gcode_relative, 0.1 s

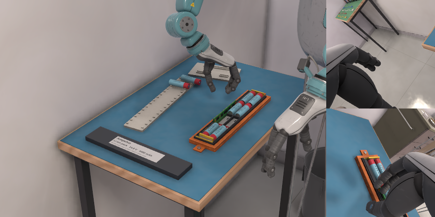R 89 -433 59, -1 1 -100, -77 64 1, 26, tips 15 26 124, 21 67 125, 4 67 125. L 282 -25 134, 0 0 -100, -100 0 0, 96, tips 15 12 123, 21 -106 124, 4 -106 125. Base. Camera 957 497 736, -50 -70 -51, -80 60 -3

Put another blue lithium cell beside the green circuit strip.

T1 G91 G1 X1.7 Y-10.5 Z-0.4 A0.2 B-0.2 C4.2 S26.5
